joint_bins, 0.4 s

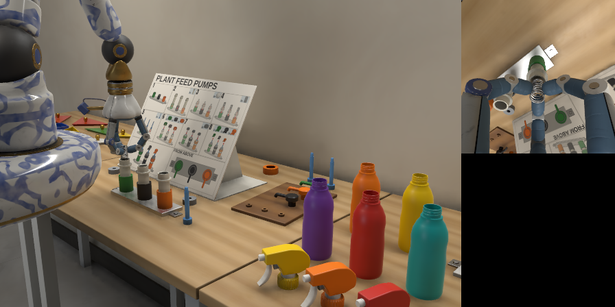R joints -47 28 -33 140 43 22 -46, 345 87 107, 0 0 -100, 93 38 0, 14, tips 0 -16 132, 13 7 132, -12 7 132. Torso joints 584. Base. Camera -299 -952 435, 67 69 -27, 72 -70 -1

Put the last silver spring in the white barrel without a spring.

134 135 135 128 143 123 114 0 128 128 128 128 128 128 128 128 128 128 128 128 128
